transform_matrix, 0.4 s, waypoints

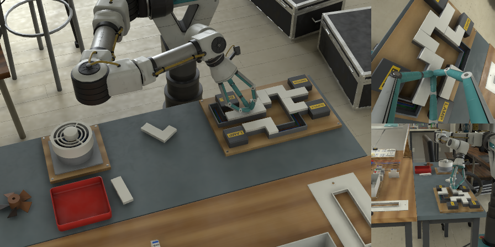R 354 119 51, 23 46 -86, 97 -1 25, 0, tips 0 -5 196, 5 3 197, -4 3 197. Camera 1679 -414 1372, -69 17 -70, 27 96 -3
matrix: -0.103 0.968 0.227 0.354 0.889 -0.012 0.457 0.119 0.445 0.249 -0.860 0.051; gripper: 0.000; thumb: 0.000 -0.005 0.196; index: 0.005 0.003 0.197; middle: -0.004 0.003 0.197

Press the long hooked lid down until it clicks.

matrix: -0.102 0.968 0.228 0.355 0.893 -0.012 0.450 0.118 0.439 0.249 -0.863 0.033; gripper: 0.017; thumb: 0.000 -0.018 0.202; index: 0.011 0.007 0.200; middle: -0.014 0.007 0.201
